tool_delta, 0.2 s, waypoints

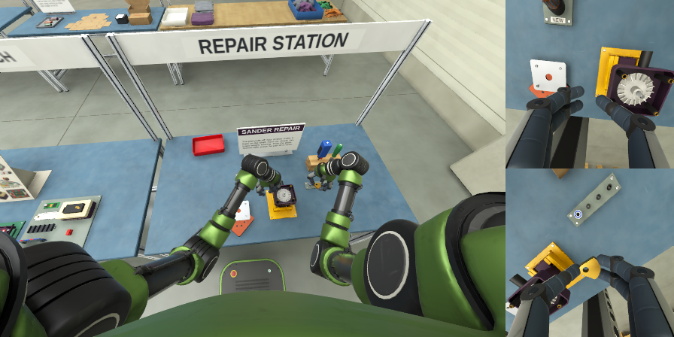R 310 770 386, 2 100 -2, 89 -3 -46, 21, tips 0 -21 145, 12 18 147, -12 18 146. L 65 765 350, -6 100 -1, 99 6 10, 17, tips 0 18 145, 12 -17 147, -12 -17 147. Base. Head -4 58. Camera 944, 0 85 53, 100 0 0

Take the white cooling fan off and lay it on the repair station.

R504505500500501503485t500517493i500485495m500486494 L499582501499501501501t500500500i500500500m500500500 B500500500 E500500
